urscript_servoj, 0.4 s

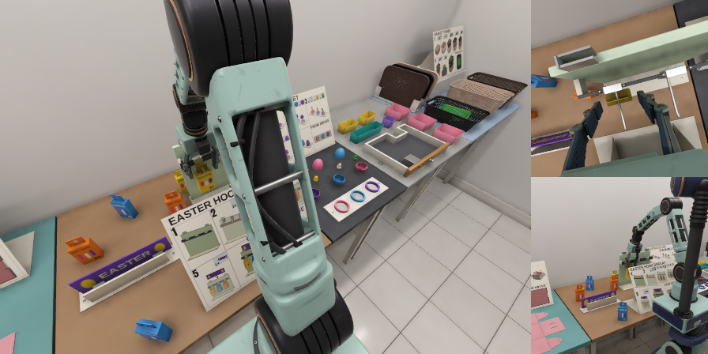R joints 3 22 -3 104 4 41 -8, 566 -39 201, 23 1 -97, 0 -100 0, 78. Torso joints 354. Base. Camera -11 89 694, 60 -40 -70, -55 -83 0
servoj([0.0470, 0.3876, -0.0474, 1.8069, 0.0668, 0.7134, -0.1374])
rq_move(112)
set_torso([0.354])
set_base([0.000, 0.000, 0.0000])

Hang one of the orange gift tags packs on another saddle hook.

servoj([-0.0539, 0.2600, -0.0515, 1.8252, 0.0064, 0.8221, 0.0259])
set_base([0.000, 0.000, 0.0002])
